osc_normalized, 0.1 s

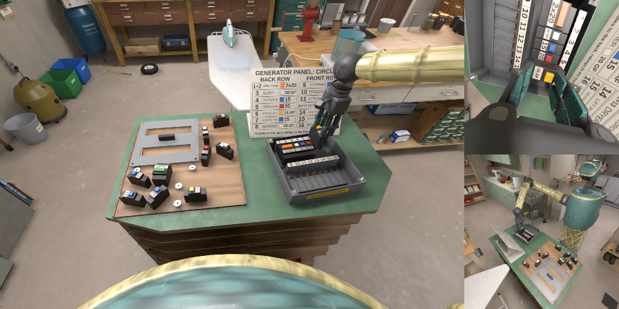R 727 -356 1043, -1 1 -100, 99 16 -1, 41. Base. Head -1 48. Camera 130 -3 1566, 67 -1 -74, -2 -100 0

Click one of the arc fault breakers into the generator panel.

[0.009, -0.013, -0.004, -0.010, 0.002, 0.014, 0.44, 0.000, 0.000, 0.000, 0.000, 0.000]
